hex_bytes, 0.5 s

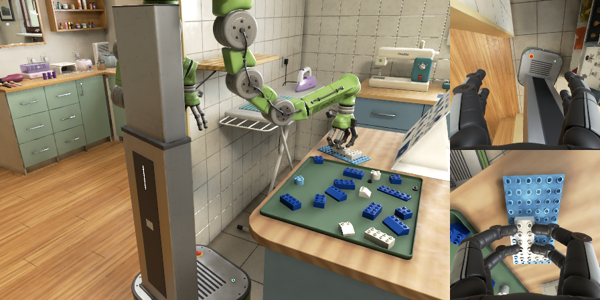R 465 516 1275, 0 100 0, 83 0 55, 19, tips 18 -18 130, 18 17 130, -18 16 130, -18 -17 130. L -163 471 1478, 0 100 0, 80 0 -59, 126, tips 18 74 147, 18 -74 147, -18 -74 147, -18 74 147. Base. Camera 549, 0 38 93, 100 1 0

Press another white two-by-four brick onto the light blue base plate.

7EE7F8854800800800F6C800800800800800800800800800800800800800800800800800800000800800800800800800800800800800800800800800800
